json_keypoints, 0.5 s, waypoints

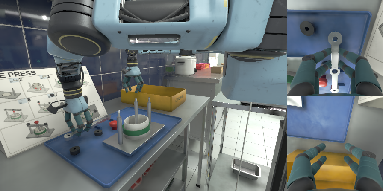R 584 -148 125, -1 0 -100, 100 6 -1, 45, tips 19 -31 131, 19 31 131, -19 31 131, -19 -31 131. L 578 220 44, 0 -6 -100, 100 -7 1, 11, tips 18 13 129, 19 -14 130, -19 -14 131, -19 13 130. Base. Camera 102 542 310, 50 -83 -25, -86 -51 -2
{"right": {"points": [584.9, -148.1, 244.7, 551.6, -150.0, 124.9, 616.8, -146.2, 124.5], "thumb": [18.6, -30.8, 131.2], "index": [18.6, 30.7, 131.4], "middle": [-18.6, 31.2, 131.0], "ring": [-18.6, -31.2, 131.0]}, "left": {"points": [578.1, 227.8, 163.8, 593.5, 218.9, 44.2, 562.9, 221.1, 44.0], "thumb": [18.3, 13.2, 129.3], "index": [18.6, -13.8, 130.5], "middle": [-18.6, -13.7, 130.8], "ring": [-18.6, 13.3, 130.4]}, "base": [0.0, 0.0, 0.000]}

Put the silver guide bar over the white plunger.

{"right": {"points": [583.7, -148.2, 245.4, 550.1, -150.0, 125.6, 616.0, -146.2, 125.2], "thumb": [18.6, -31.1, 131.2], "index": [18.6, 31.4, 131.5], "middle": [-18.6, 31.5, 131.3], "ring": [-18.6, -31.5, 131.3]}, "left": {"points": [429.8, 150.3, 296.7, 440.1, 148.3, 176.8, 419.8, 149.9, 176.7], "thumb": [18.3, -14.2, 112.9], "index": [18.6, 29.0, 97.3], "middle": [-18.6, 30.0, 96.5], "ring": [-18.6, -29.1, 96.5]}, "base": [-0.2, 0.0, 0.000]}
